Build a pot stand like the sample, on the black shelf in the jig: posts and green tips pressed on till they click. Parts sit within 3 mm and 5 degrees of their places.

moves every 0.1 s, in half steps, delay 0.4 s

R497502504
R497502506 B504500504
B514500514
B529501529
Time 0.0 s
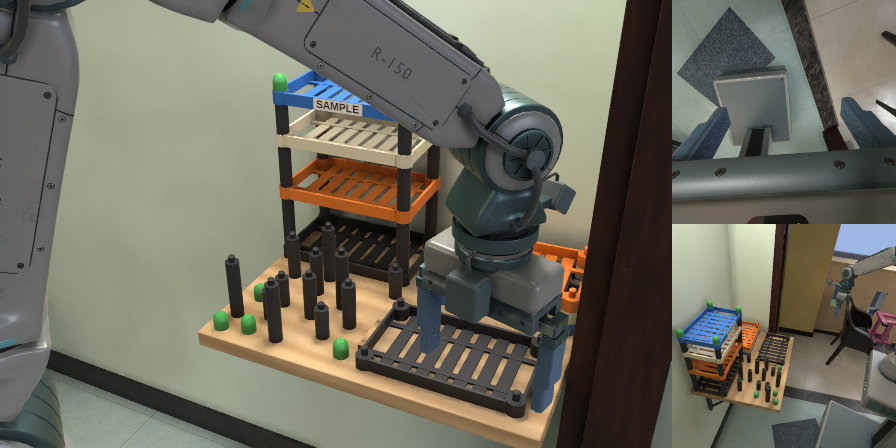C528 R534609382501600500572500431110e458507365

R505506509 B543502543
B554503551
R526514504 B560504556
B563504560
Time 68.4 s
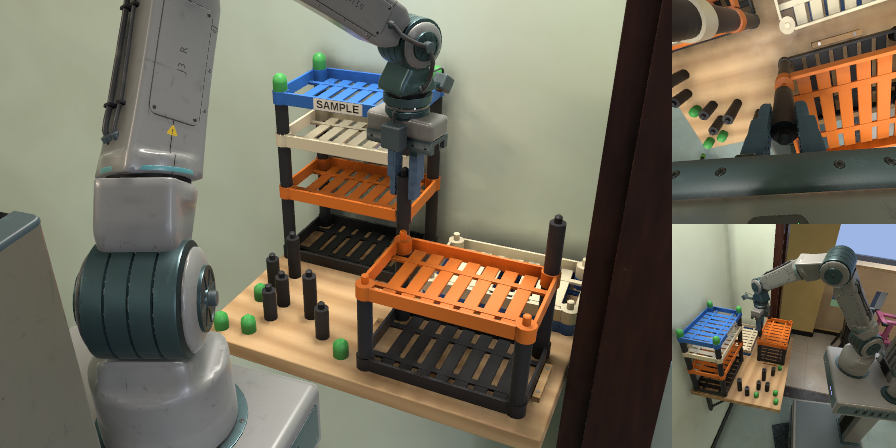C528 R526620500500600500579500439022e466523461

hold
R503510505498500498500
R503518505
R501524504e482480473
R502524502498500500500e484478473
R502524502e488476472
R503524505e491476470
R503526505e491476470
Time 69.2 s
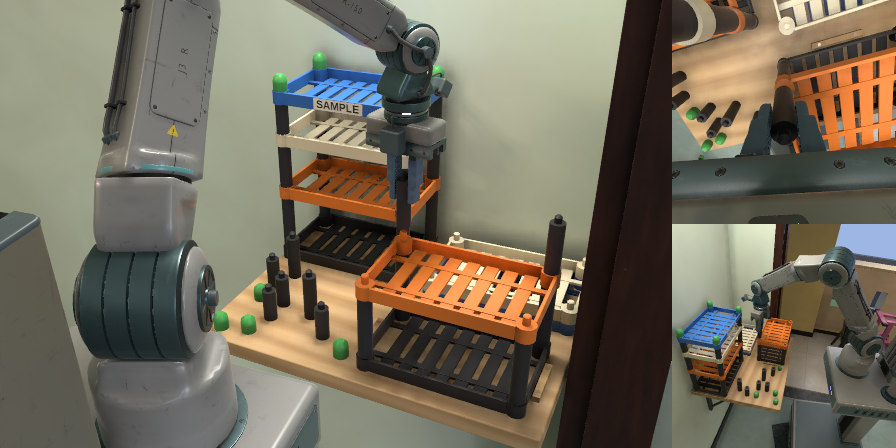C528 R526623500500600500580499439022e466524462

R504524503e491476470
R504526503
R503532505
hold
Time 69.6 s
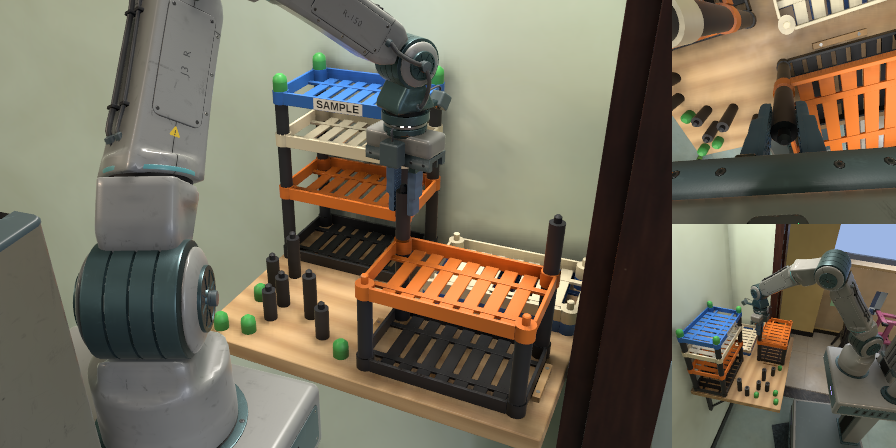C528 R526628500500600499580499439022e466526465

R504530503
R504514503
R504498503
R504496503
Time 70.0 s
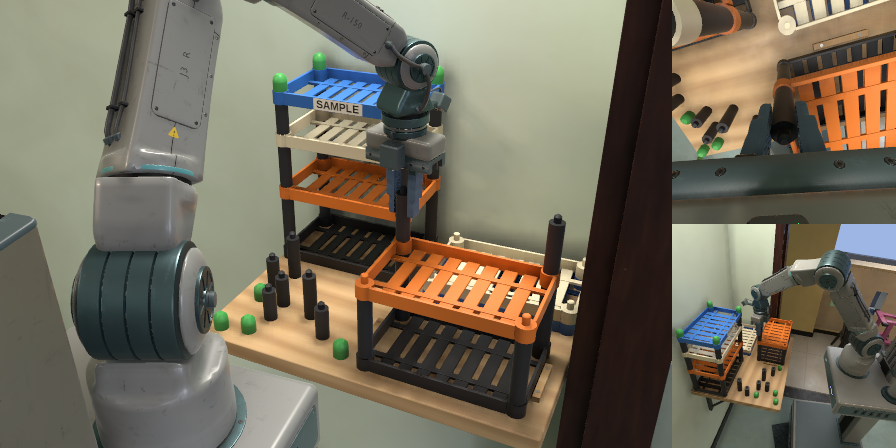C528 R526628500500600500580499439022e466527465

R504496503
hold
hold
hold
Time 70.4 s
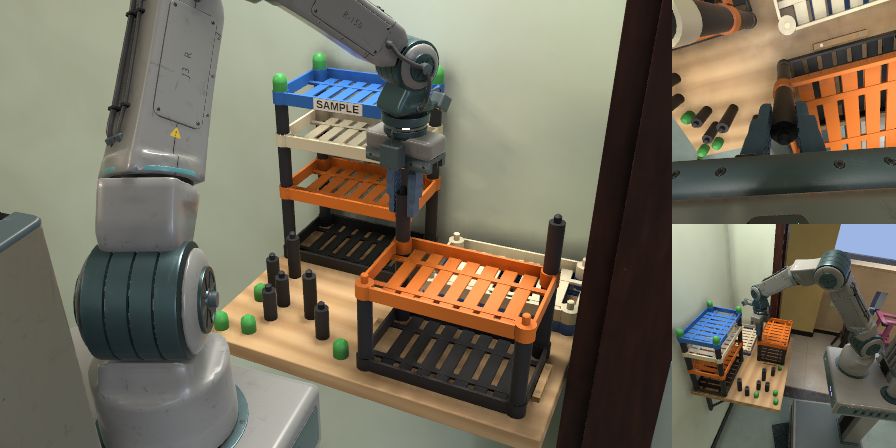C528 R526628500500600499580500439022e466526464

R504502503
R504506503498500498513
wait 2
R503502505
R503500505
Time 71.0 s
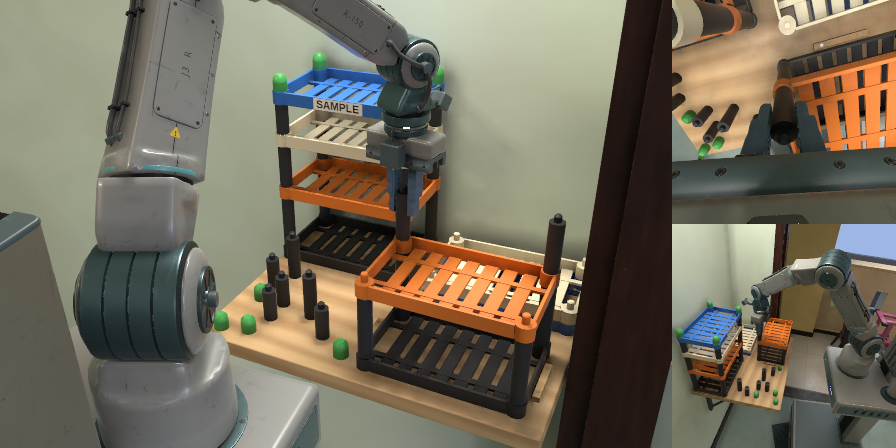C528 R526627500500600500580500439022e466526464

R503488505500500500500
R503470505
R501450504
R499440506
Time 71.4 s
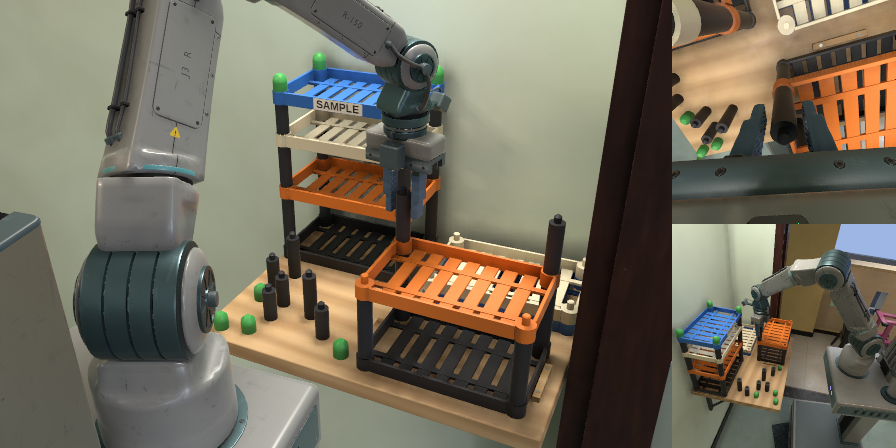C528 R526628500501600499580499439035e466526465

R488446510502498498500
R475460516505496497500
R454484523507492493500
R438506533512490490500e448450423
